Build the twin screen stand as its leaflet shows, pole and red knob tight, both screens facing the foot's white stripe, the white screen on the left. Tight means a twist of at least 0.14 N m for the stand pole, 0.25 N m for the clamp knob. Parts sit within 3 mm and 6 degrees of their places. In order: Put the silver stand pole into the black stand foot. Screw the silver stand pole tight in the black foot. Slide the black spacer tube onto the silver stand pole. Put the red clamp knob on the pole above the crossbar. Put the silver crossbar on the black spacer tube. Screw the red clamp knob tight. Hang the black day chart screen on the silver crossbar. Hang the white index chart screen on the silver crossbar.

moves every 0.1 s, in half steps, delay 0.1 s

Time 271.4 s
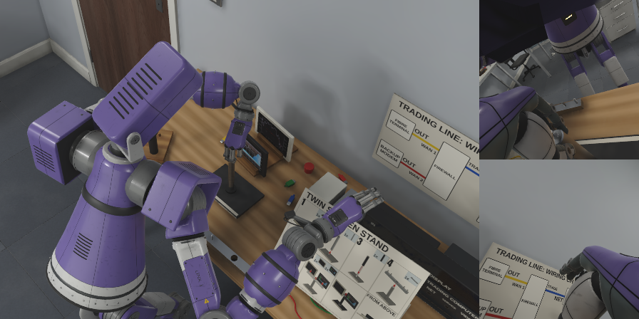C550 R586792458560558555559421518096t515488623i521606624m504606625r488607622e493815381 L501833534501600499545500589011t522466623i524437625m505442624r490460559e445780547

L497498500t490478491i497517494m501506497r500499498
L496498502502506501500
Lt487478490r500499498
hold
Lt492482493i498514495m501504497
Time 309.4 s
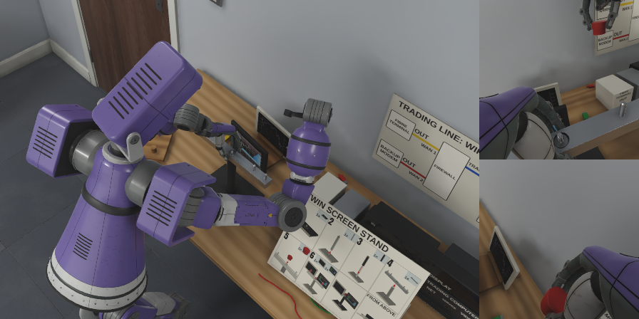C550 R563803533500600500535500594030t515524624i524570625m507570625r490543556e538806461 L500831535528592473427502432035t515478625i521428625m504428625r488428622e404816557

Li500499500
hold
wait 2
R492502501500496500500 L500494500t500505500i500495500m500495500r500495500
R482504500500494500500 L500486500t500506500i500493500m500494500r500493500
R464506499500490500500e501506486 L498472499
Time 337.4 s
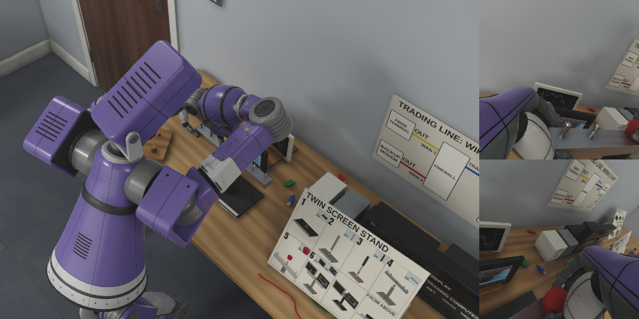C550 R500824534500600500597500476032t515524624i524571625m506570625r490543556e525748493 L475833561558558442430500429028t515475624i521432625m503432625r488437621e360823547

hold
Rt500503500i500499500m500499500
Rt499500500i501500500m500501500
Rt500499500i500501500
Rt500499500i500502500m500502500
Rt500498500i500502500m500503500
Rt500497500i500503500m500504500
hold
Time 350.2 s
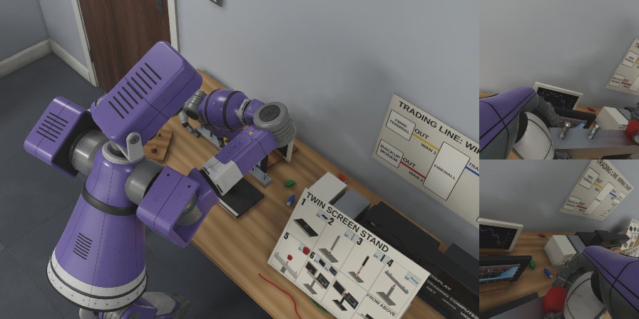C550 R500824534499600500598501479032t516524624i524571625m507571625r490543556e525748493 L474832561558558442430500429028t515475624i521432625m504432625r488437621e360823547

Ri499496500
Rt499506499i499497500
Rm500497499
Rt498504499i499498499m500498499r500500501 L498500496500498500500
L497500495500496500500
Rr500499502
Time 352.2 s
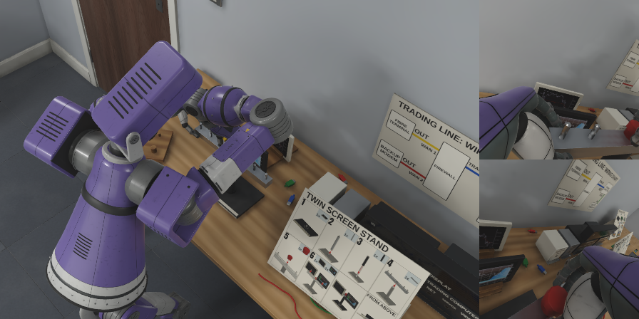C550 R500825534499600500599501486042t515518624i524575625m506575625r490541563e526747491 L474833560559558443431500428028t515475624i521432625m504432625r488437622e359824546

R503500497501392498500r500500502e543484434
R501500498500390500500
R500500500500390500500r500500501
R501500498502390501500e557512392 L500500500
R503500497502390501500
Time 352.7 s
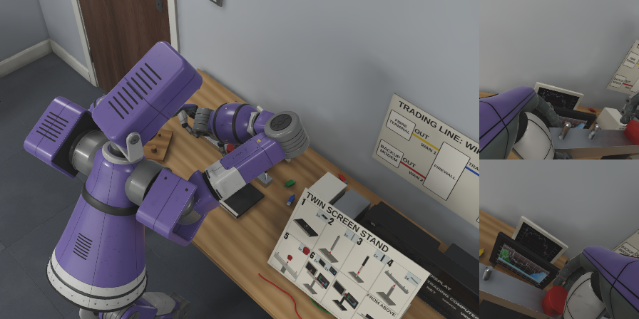C550 R500825534501600499569500572043t515518624i524576625m506576625r490540566e538746470 L474833560559558443431500428028t515475624i521432625m504432625r488437621e359824546

R501498498502394501500e537514398
R500500500500400503500
R502500501499406502500
R503502500500420503500e500486469
R503498503502430501500e498486483
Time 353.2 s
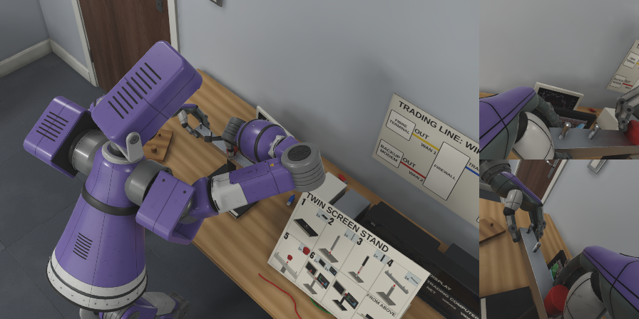C550 R500825533501600499487501599043t515518624i524576625m506576626r490540566e543747452 L474833560559558444431500428028t515475624i521432625m504432625r488437621e359823546

R503498503502438501500e506520492
R502498504500436500500e519554492
R502500501500430500500e523580501
R502500501502426501500e515578510
R501502498499416502500
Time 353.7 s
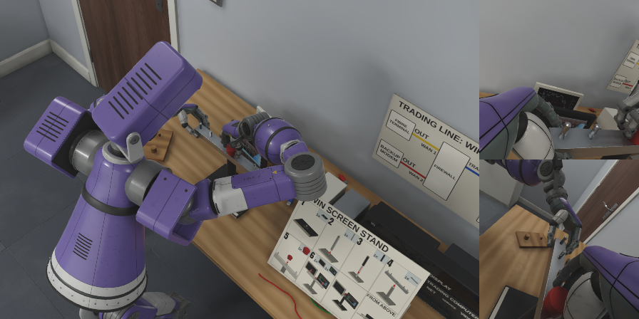C550 R501824534501600500434501575043t515518624i524576625m506576626r490540566e546760452 L474833560559558444431500428028t515475624i521432625m504432625r488437622e359824546

R502498501500404500500
R499504502500392500500
R497502503500388500500m500499500e475518593
R499500502500388500500t500505500i500496500m500495500
R499500502498388499500m500495500e460504596
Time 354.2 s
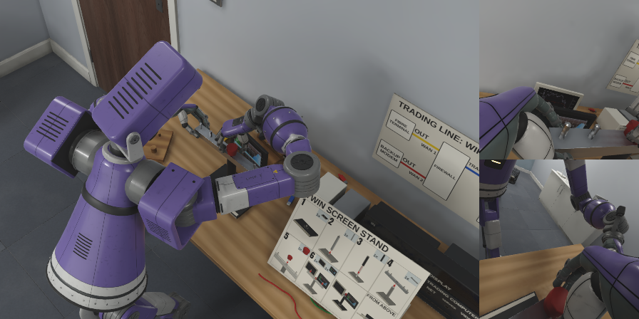C550 R501824534500600501400500497043t515518624i524576625m506575626r490540566e543767470 L474833560559558443431500428028t515475624i521432625m504432625r488437621e359824546

R499500502498388499500i500496500m500495500
R499502502500388497500t500503500i500499500m500498499e451496586
R500502500500444497500t500507499i500498500m500497499r500500498
R500500500498530496500t500511497i499496499m500496498r500500497
R503502497498594496500t500511498e537494435
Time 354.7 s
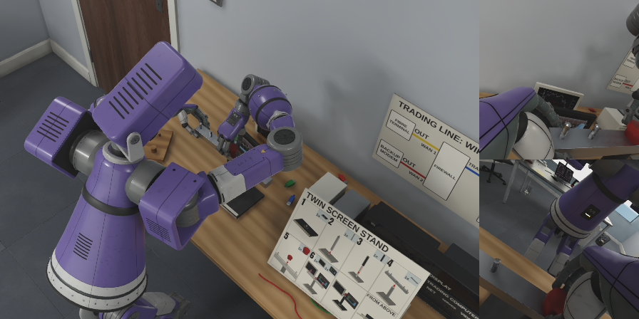C550 R500824534499600500426500432033t515522624i524571625m506570625r490540565e537767483 L474833560559558443431500428028t515475624i521432625m504432625r488437621e359824546

R503500497500616497500t501509498i500498499m500497499r500500497
R503500497501620498500t503509498m500496499r500500497
R503500497500618500500i500497500e535488400
R501500496500618500500t504510499i499495500m500494499r500500497
R501500496500614500500e517466413
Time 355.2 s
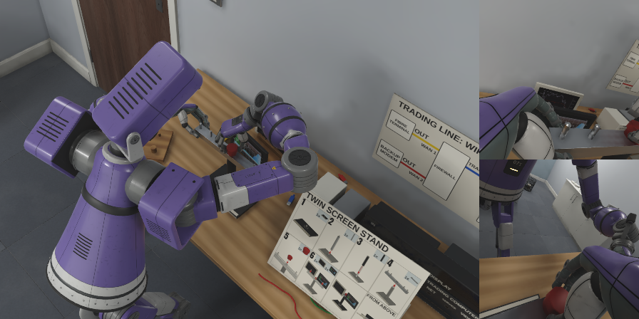C550 R501825534501600500403501525032t514524624i524571625m506571625r490540560e546764460 L474832560559558443431500428028t515475624i521432625m504432625r488437622e359823546

R500500497502604501500e506454435
R500500497502590501500t503507499i500496499m500494499r500501498
R498500496500580500500t503504499i500497499m500496499
R498502496500574500500t502502499i500498499m500497499r500501499e501492483
R498502496500576500500t502501499m500497499r500501501e506524489 Le498498499
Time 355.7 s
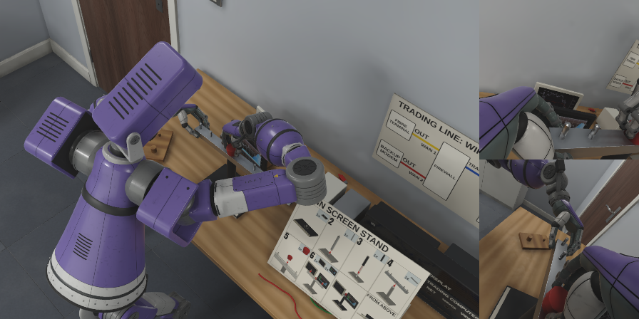C550 R501824534500600499452501588032t515524624i524572625m506571625r490541557e546756450 L474833560559558443431500428028t515475624i521432625m504432625r488437621e359824546

R498502496501580498500t502502500m500495499r500500502e507538504 Le500498500
R500502497501586498500t502506499i499495499m500492498
R500500500501598498500t501508499i499493499m500490497r500501499
R500500500501608498500
R501500498501614498500t500507499r500501498e470488607
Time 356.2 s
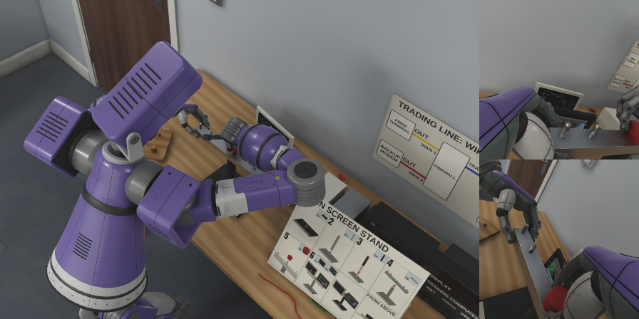C550 R500825534499600499526501596031t517525624i524571625m506572625r490542558e546761459 L474833560559558443431500428028t515475624i521432625m504432625r488437621e359823546

R501500498501620498500t500506499i498495499m499493498
R501500498500620497500t500505499i498496499m499494498e445494621
R498500499500620497500i499497500r500500499e436482613
R497500500498620499500t503505499m500496499e426446597
R497498500500608497500t504505499i499495499e424432577
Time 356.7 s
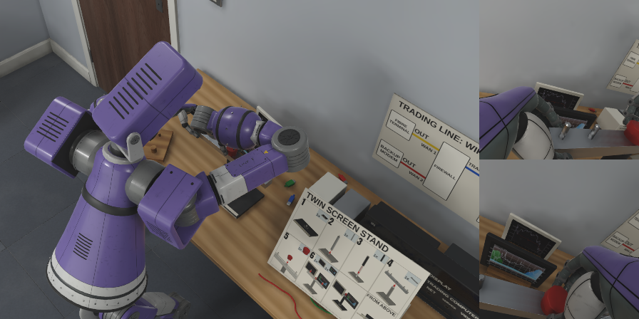C550 R500825534499600500596501528032t514524624i524572625m506569624r490543556e533756486 L474833560559558444431500428028t515475624i521432625m504432625r488437621e359824546

R499496502501566496500t504504500i499496499m500497500r500500501
Rt503503499
Rm500497499r500499502 Lt502491499
Ri499497499
Rt503505499i499496499
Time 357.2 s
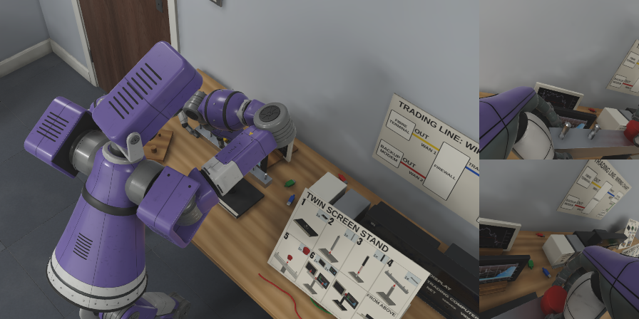C550 R500825534500600500599500489032t515523624i524571625m506569625r490542557e528751491 L474833560559558444431500428028t515475624i521432625m504432625r488437621e359823546

Rt502508499i499495499m500496499 Lt501492498i500504499
R500498503t502507499m500497499r500501499 Lt501494499m500503499
R500498503500502500500 Lt501495499i500503499
hold
Rt502508499m500496499r500500499 Lt501494499
Ri500494499 Lt501493499
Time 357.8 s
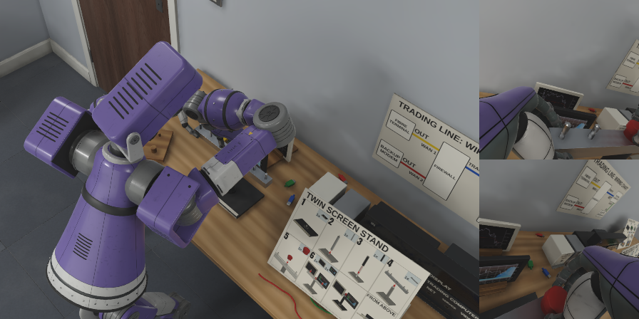C550 R500824534500600500599500488032t516523624i524571625m506569625r490543556e527751491 L474832560559558443431500428028t515475625i521432625m504432625r488437621e359823546

Ri500495499 Lt501492499i500504500m500504499
Rt501503499i500498499m500498499
Rt500499500i499500500m500501500r500500501 Lt501493499
Rt500499500i499501500 Lt501495499i500503499m500503499
Rt500498500i500502500m500502500 Lt501496499i500502499
Rt500498500i500503500m500502500 Lt501497499m500502499
Rt500497500i500503500m500503500
Rm500504500r500500501 Lt501495499
Rt500498500r500498504 Lt501491498i500504499m500503499
Rm501502500r500499505 Lt501489498i500505499m500504499
R500500500500498500500t500499500r500499505 Li500506499
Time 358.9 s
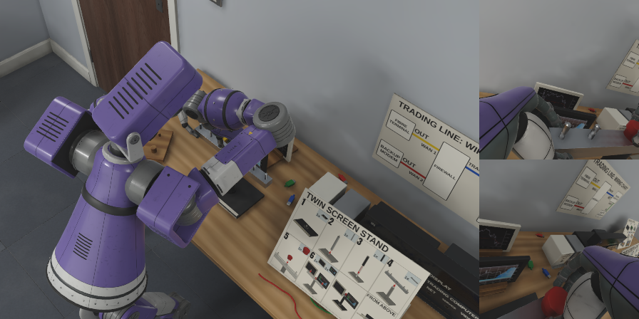C550 R500824534500600500599500488042t515519624i523575625m506575625r490541560e527751491 L474833560559558443431500428028t515475624i521432625m504431625r488437621e359823546

R500500500500470500500r500499505e509490486
R500500500500430500500
R501500498500402500500e538482441 Lt501491498i500505499
R501500496500396500500 Lt501493498i500504499
R501498498500394500500
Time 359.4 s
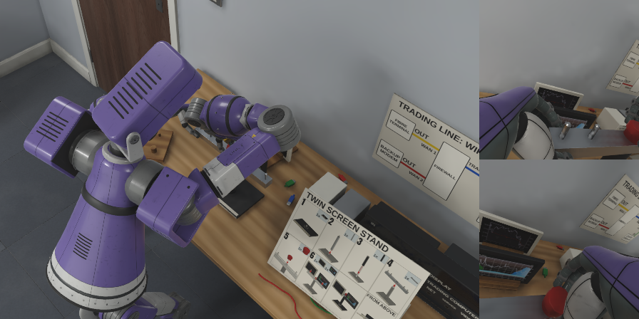C550 R500824534500600500593500537042t515518624i523575625m507576625r490540566e534748481 L474832560559558443431500428028t515475624i521432625m504431625r488437621e359823546

R501500498500396500500t500501500i501500500m500499500e552506401 Lt501494499
R501500498502394501500t500506500i501494500m500493500 Lt501492499
R501500498500394503500t500511500i500489500m500489500e537512394 Lt501490498i500505499
R503498500500398503500t500506499i499498500m500498499
R498500499500404503500t501514496i499494498m500495497r500500498 Lt501491498i500504499
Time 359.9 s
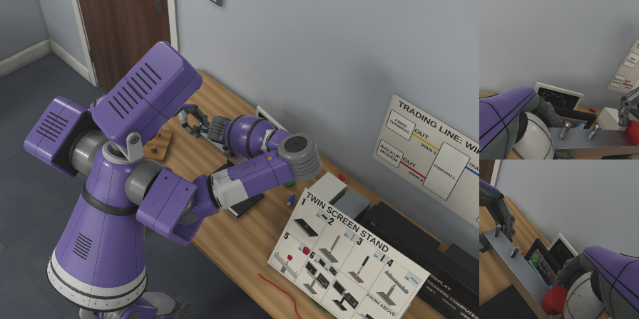C550 R501825534501600499526501596032t515524625i524572626m506570626r490540566e544750457 L474833560559558443431500428028t515475624i521432625m504432625r488437621e359824546

R498498499502422501500t502525491i498488496m500490495r500500497
R500498500502456501500t502528490i499484496m499485495 Lt500492498
R500498500502498501500t500529490i498482496m500483495r500500497e503512497
R500498500500540500500t499525491i498484496m500485495r500500497
R500498500500570500500t500529489i498483495m500484494
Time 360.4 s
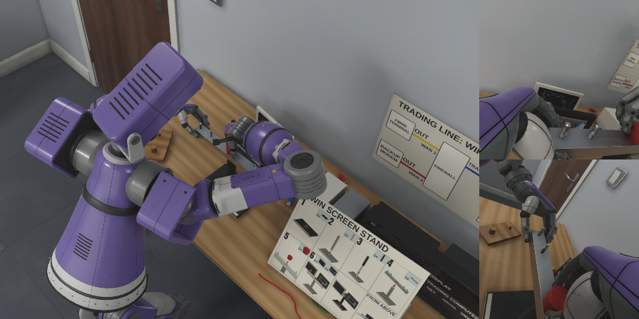C550 R500824534500600500488500599030t516526624i524571625m506571625r490540562e545752452 L474832560559558443431500428028t515475624i521432625m504432625r488437621e359823546

R500500500500584500500i498484496r500500497 Lt501491498
R502498501500586500500m499483494e483494569 Li500505499
R503498500500586500500t506529489r500501497 Lt501490498
R503498500501586498500e467486584
R503498500500584497500 Lt501491498
